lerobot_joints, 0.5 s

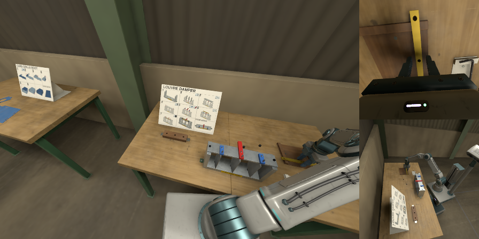R joints 75 52 24 78 -23 55 57, 362 -536 27, 0 0 -100, -98 22 0, 34. Torso joints 463. Base. Camera 6 153 679, 72 3 -69, 4 -100 0
{"j1.pos": 74.7, "j2.pos": 51.7, "j3.pos": 23.7, "j4.pos": 77.8, "j5.pos": -22.7, "j6.pos": 55.1, "j7.pos": 56.6, "grip.pos": 31, "t1.pos": 463.0, "forward.pos": 0.0, "left.pos": 0.0, "turn_left.pos": 0.0}

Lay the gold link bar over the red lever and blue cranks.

{"j1.pos": 74.9, "j2.pos": 49.6, "j3.pos": 24.1, "j4.pos": 77.4, "j5.pos": -21.7, "j6.pos": 57.5, "j7.pos": 56.0, "grip.pos": 0, "t1.pos": 463.1, "forward.pos": 0.0, "left.pos": 0.0, "turn_left.pos": 0.0}
